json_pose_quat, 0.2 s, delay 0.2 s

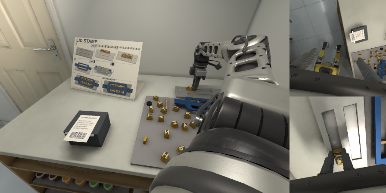R 226 -753 900, 0 0 -100, -47 88 0, 21. L 402 -42 1276, 0 0 -100, 0 -100 0, 110. Base. Head -55 35. Camera 91 -72 1279, 47 -67 -58, -82 -58 0
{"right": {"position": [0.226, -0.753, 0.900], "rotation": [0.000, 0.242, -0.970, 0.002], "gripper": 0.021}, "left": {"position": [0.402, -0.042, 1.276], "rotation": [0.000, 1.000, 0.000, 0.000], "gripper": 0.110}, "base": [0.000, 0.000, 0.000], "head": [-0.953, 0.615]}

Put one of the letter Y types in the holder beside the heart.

{"right": {"position": [0.231, -0.751, 0.898], "gripper": 0.012}}
